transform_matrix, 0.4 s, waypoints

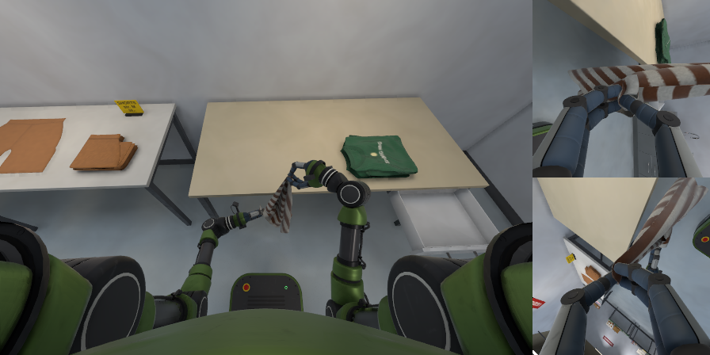R 475 -95 1131, 36 56 -74, -73 -32 -60, 0, tips 0 -9 144, 12 -1 144, -12 3 146. L 447 29 852, 46 -75 -47, -8 -56 82, 0, tips 0 5 142, 12 -7 145, -12 -5 144. Base. Head 0 57. Camera 102 0 1714, 54 0 -84, 0 -100 0
right matrix: 0.578 -0.731 0.364 0.475 -0.762 -0.323 0.562 -0.095 -0.293 -0.601 -0.743 1.131; gripper: 0.000; thumb: 0.000 -0.009 0.144; index: 0.012 -0.001 0.144; middle: -0.012 0.003 0.146
left matrix: 0.884 -0.082 0.459 0.447 0.339 -0.564 -0.753 0.029 0.321 0.821 -0.471 0.852; gripper: 0.000; thumb: 0.000 0.005 0.142; index: 0.012 -0.007 0.145; middle: -0.012 -0.005 0.144
base: 0.000 0.000 0.000
head: 0.001 1.002

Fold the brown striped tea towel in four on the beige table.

right matrix: 0.578 -0.730 0.364 0.476 -0.762 -0.322 0.562 -0.096 -0.293 -0.602 -0.742 1.132; thumb: 0.000 0.018 0.127; index: 0.012 -0.020 0.133; middle: -0.012 -0.020 0.133
left matrix: 0.887 -0.084 0.454 0.447 0.332 -0.568 -0.753 0.029 0.321 0.819 -0.476 0.851; gripper: 0.015; thumb: 0.000 0.016 0.146; index: 0.012 -0.015 0.147; middle: -0.012 -0.015 0.147
base: -0.001 0.000 0.001
head: -0.001 1.003
